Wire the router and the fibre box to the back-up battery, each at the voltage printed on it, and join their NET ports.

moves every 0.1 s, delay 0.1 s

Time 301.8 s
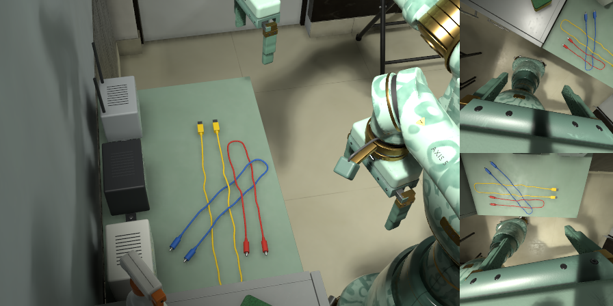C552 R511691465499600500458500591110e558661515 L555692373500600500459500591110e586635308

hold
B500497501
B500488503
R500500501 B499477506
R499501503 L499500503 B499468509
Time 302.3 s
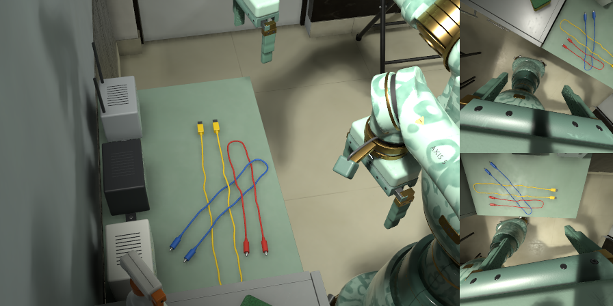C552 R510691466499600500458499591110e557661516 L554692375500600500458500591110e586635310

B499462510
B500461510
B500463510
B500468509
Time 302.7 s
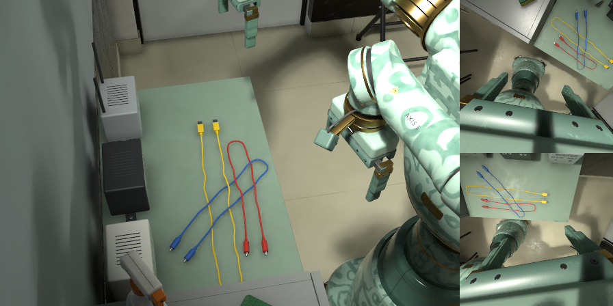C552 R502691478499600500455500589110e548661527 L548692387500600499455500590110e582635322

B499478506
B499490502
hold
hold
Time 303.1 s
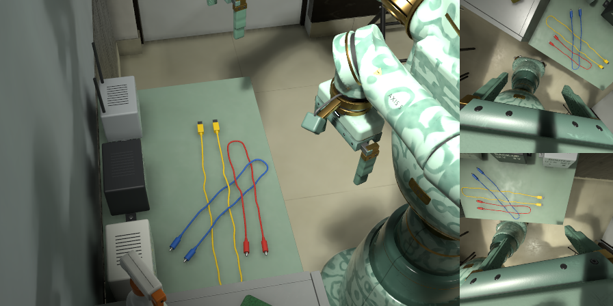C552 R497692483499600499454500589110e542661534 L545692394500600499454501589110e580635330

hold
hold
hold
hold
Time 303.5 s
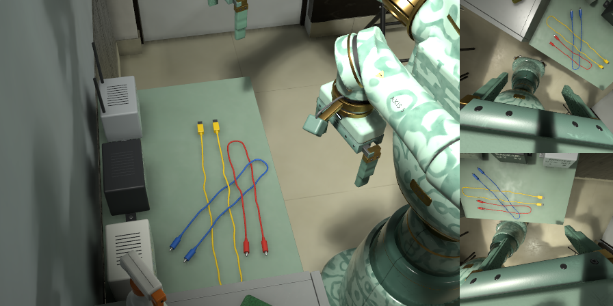C552 R498692483499600500454500589110e542661534 L546692393500600499454500589110e580635329

hold
hold
hold
R502509490499496502460 L506500491
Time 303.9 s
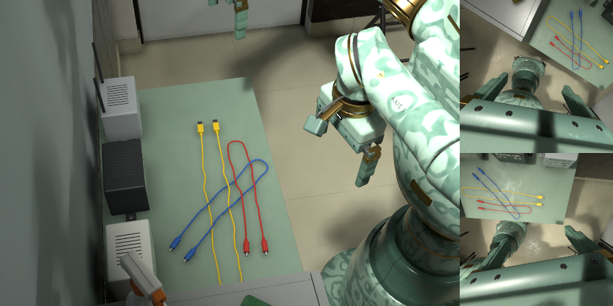C552 R498691482499600500454500589110e542661534 L546692393500600500454500589110e580635329

R503520478498491504460 L513500479
R504529468497487505460 L518499469
R505535462496485506460 L521499463
R506539459494483506472 L523500462
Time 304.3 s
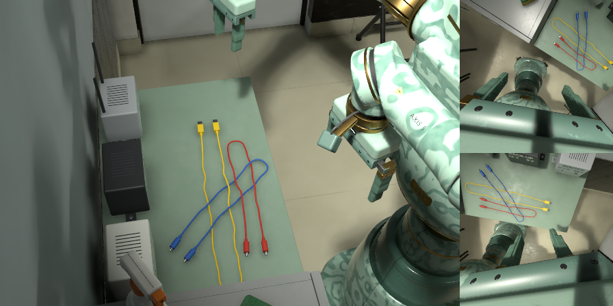C552 R499701473494600496442500582038e541661534 L551692384499600500454500589110e584635322

R506539458494483506500 L522500464e527505468
R506539458493483506500 L518500471e523505475
R507539457493483505500 L513500478e517504483
R507540457493483505500 L507500488
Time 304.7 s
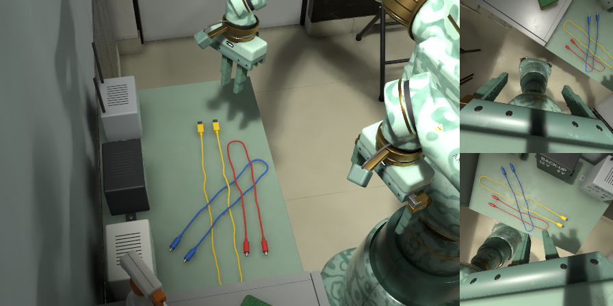C552 R501717456488598487425500566024e536661530 L559692370499600500454500589110e595637309

R507540457492482505500
R507540457492482504500e478503476
R507539458492483503500e477504472
R507538457492484503500
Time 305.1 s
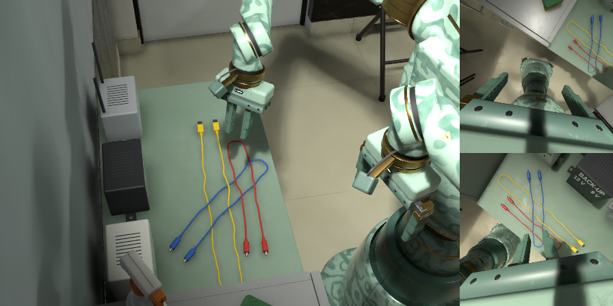C552 R503733438487596474411500545024e527662521 L560692368500600500454500589110e598637307

R508539456491483503500
R508538457491483503500
R508538458491483502500
R509538458491483502500
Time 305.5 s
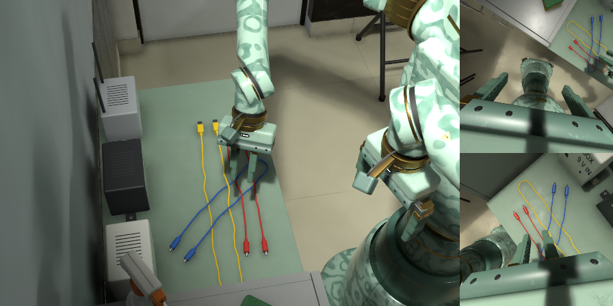C552 R506749420491592461403500523024e518667508 L560692368500600499454500589110e598637307

R508536461492484501500
R507529468493487501500
R505521477495491501500
R502511487
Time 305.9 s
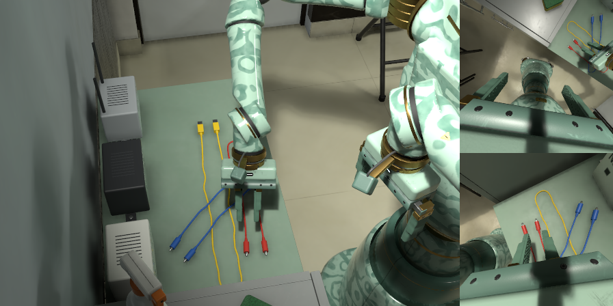C552 R509763405499587452400500502024e513677494 L560692368500600500454500589110e598637307

R500503495498499500500
R500500500499500500500
hold
R500501500
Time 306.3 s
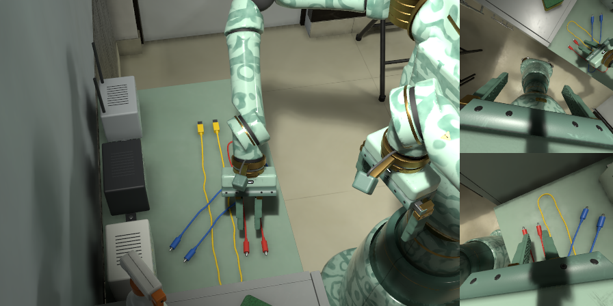C552 R509765403500586450400500499024e513679492 L560692368500600500454500589110e598637307

R500506498
R499514496
R499521495
R499524494e499512486
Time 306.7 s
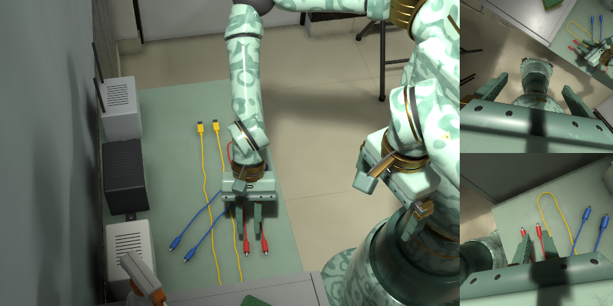C552 R508769402501587450400500499024e512681490 L560692368500600500454500589110e598637307

R499521495
R499515496
R500508498
hold
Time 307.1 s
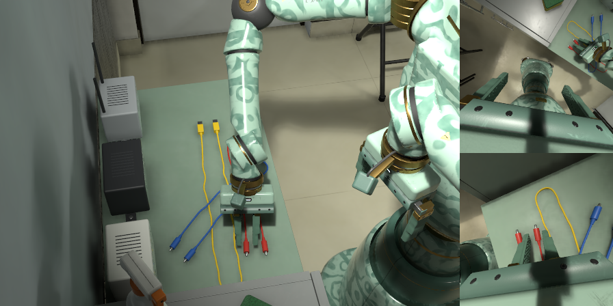C552 R508777400501587450400500499024e512686485 L560692368500600500454500589110e598637307

hold
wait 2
R500503501
R500506500
R501507499
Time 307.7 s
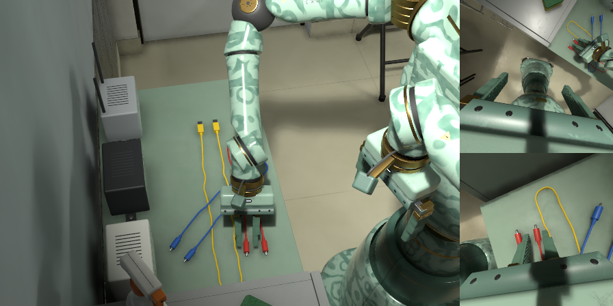C552 R508778400500587450400500499024e512687485 L560692368500600500454500589110e598637307

R501506498
R500504498
R500504498
hold
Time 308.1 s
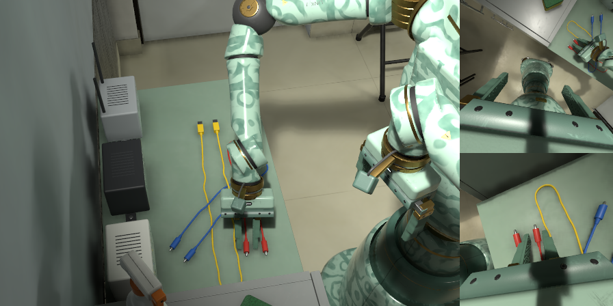C552 R508780399500587450400500499024e513688483 L560692368500600499454500589110e598637307

hold
R500504498500500500476
hold
hold
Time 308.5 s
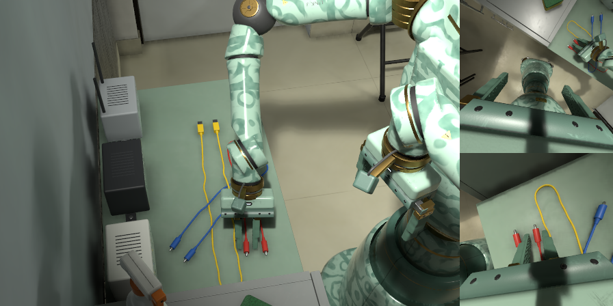C552 R507780399499587450400499500012e513688483 L560692368500600499454500589110e598637307

hold
R502499499
R502491499
R498483500500501500500
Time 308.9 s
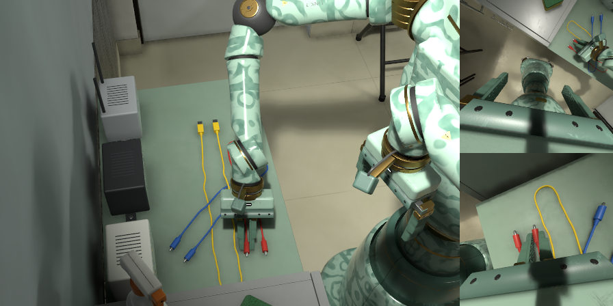C552 R508780399500587450400500499011e512688483 L560692368500600500454500589110e598637307

R494479504500504500500
R490480508500509500500
R484485512500514500500
R480489515500518500500
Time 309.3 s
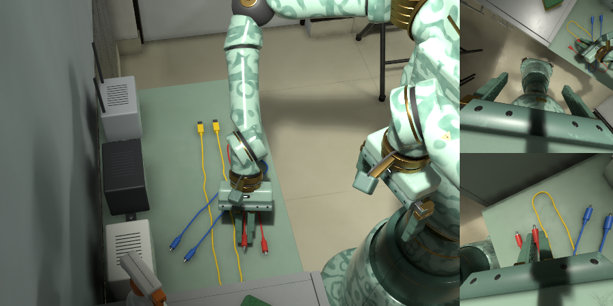C552 R506772400497587450400500506011e512684487 L560692368500600500454500589110e598637307

R478491516500520500500
R477492517500520500500
R477492517500520500500
R477491518500520500500
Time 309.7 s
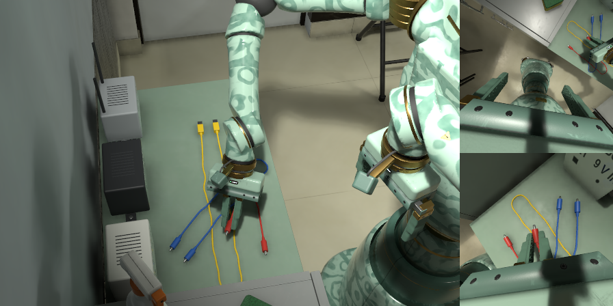C552 R497768407484587453405500532011e514684494 L560692368500600500454500589110e598637307

R478491518501520500500
R478492517501520500500
R477492517500520501500e502496506
R477492518500520501500
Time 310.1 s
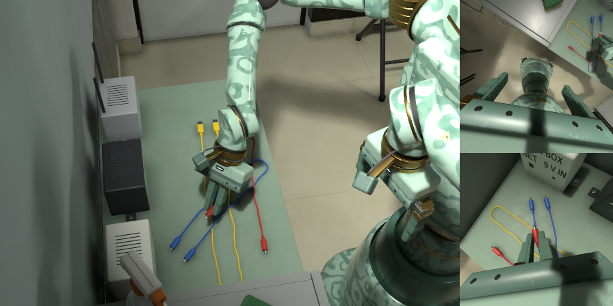C552 R487765414471587459418500558011e516684499 L560692368500600500454500589110e598637307

R477491519500520500500
R479492518500520500500
R478491518500520500500
R478492518501519500500
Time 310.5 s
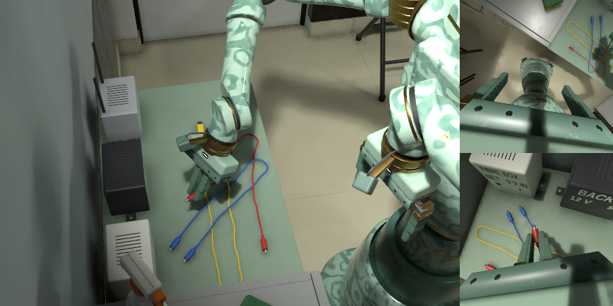C552 R478761422461586469438500579011e517682502 L560692368500600500454500589110e598637307

R478491519501520500500
R480491518500519501500
R479491518500519501500
R482492516500517500500
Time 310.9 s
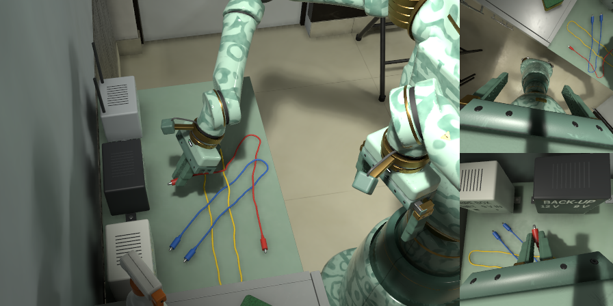C552 R469758430453587481463500593011e517681502 L560692368500600500454500589110e598637307

R486494512500513500500
R492496508501508500500
hold
R499499501500501500500
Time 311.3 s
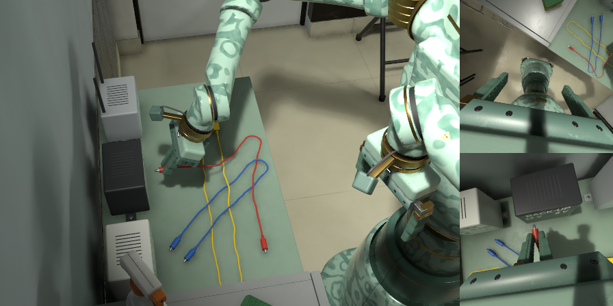C552 R463756435451587491482500598011e516681502 L560692368500600500454500589110e598637307

hold
hold
R500509499e498501495
R500520498
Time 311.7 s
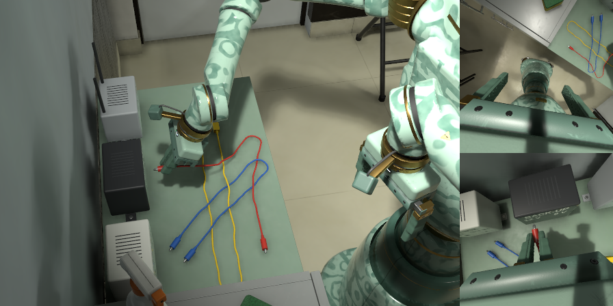C552 R463756436451587491483500598011e516681501 L560692368500600500454500589110e598637307

R499528497
R499530497
R497525498500501500500
R496516498
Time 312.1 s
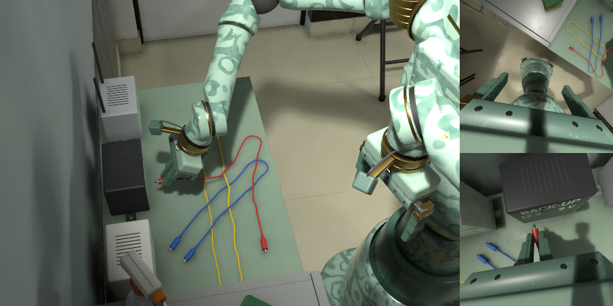C552 R462767434451587491483500598011e516685497 L560692368500600500454500589110e598637307

R495508498
R495503499
R495500499
R495499499
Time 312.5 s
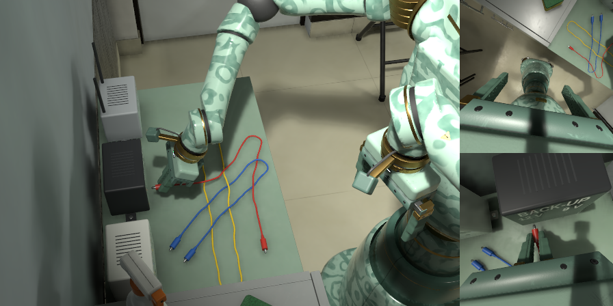C552 R459771434451587492483500599011e515688494 L560692368500600500454500589110e598637307

R495499499
R495499499
R495499499
R495500499
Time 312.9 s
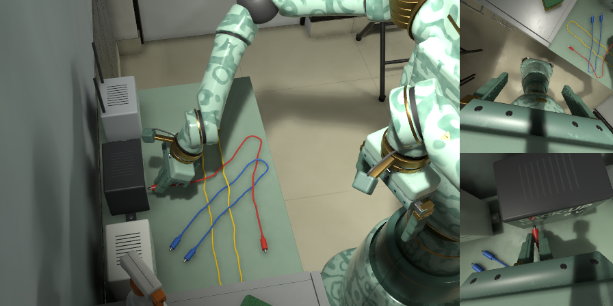C552 R457771433451587492483500599011e515688493 L560692368500600500454500589110e598637307

R494500499500500501500
R494499499
R494499499
hold
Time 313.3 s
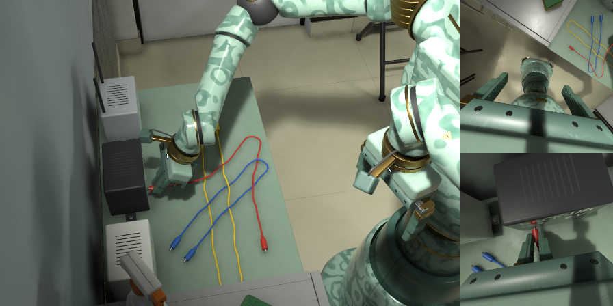C552 R456771433451587492483500599011e515688492 L560692368500600500454500589110e598637307

hold
R493500499499500503500
R491500499499500504500
R491500499
R493500499
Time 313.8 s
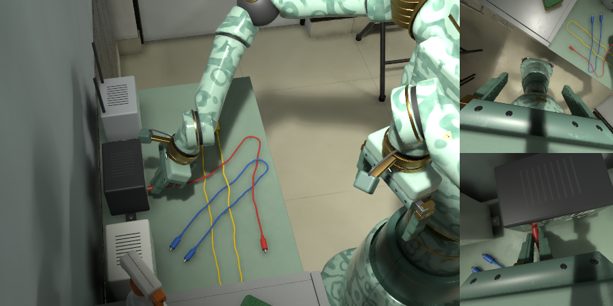C552 R455771433450586491483500599011e515689492 L560692368500600500454500589110e598637307

R493500499500500501500
R493500499500500500500 L499500500
R493499499500500499500
R493499499500500499500
